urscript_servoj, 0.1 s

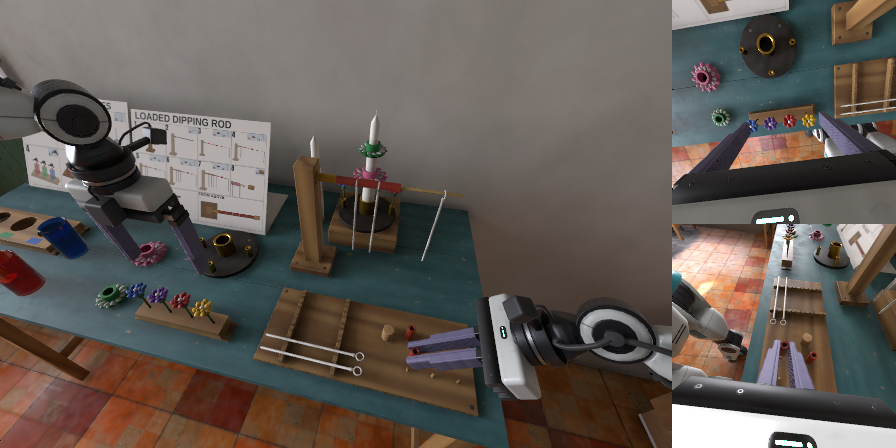R joints 65 60 -91 117 -79 39 -45, 369 -74 66, 1 71 -71, 100 -5 -4, 15. L joints -30 117 21 112 108 -71 31, 395 383 170, 0 0 -100, 0 -100 0, 128. Torso joints 386. Base. Camera 151 18 553, 71 16 -68, 22 -98 0
servoj([1.1387, 1.0434, -1.5945, 2.0458, -1.3858, 0.6860, -0.7782]) # right
rq_move(226) # right
servoj([-0.5243, 2.0460, 0.3638, 1.9573, 1.8865, -1.2353, 0.5422]) # left
rq_move(0) # left
set_torso([0.386])
set_base([0.000, 0.000, 0.0000])

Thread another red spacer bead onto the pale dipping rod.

servoj([1.2202, 1.0723, -1.5531, 2.0597, -1.2935, 0.7684, -0.4904]) # right
rq_move(255) # right
servoj([-0.5253, 2.0466, 0.3642, 1.9565, 1.8868, -1.2350, 0.5417]) # left
set_base([0.000, 0.000, -0.0002])
